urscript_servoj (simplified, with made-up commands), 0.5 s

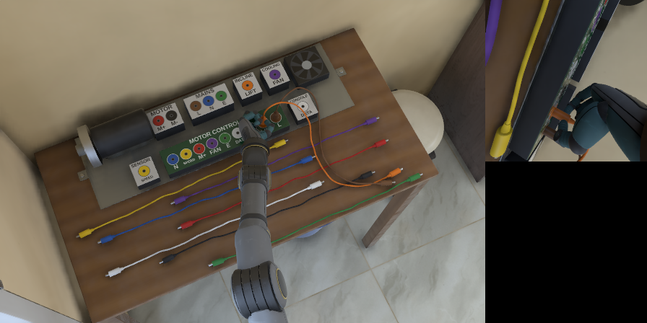R joints 3 61 -20 70 20 -17 -72, 709 -233 50, 37 -82 -44, 91 41 0, 4, tips 13 28 90, 15 50 92, 5 38 53. Torso joints 492. Base. Camera 153 65 1424, 32 -14 -94, -41 -91 -1
servoj([0.0476, 1.0675, -0.3404, 1.2302, 0.3494, -0.3049, -1.2616])
rq_move(243)
set_thumb([0.013, 0.028, 0.090])
set_index([0.015, 0.050, 0.092])
set_middle([0.005, 0.038, 0.053])
set_torso([0.492])
set_base([0.000, 0.000, 0.0000])

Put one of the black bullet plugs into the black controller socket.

servoj([0.1398, 0.7700, -0.1576, 1.4214, 0.1969, -0.2019, -1.1879])
rq_move(219)
set_thumb([0.014, 0.023, 0.090])
set_index([0.014, 0.056, 0.091])
set_middle([0.005, 0.037, 0.060])
set_base([0.000, 0.000, -0.0001])
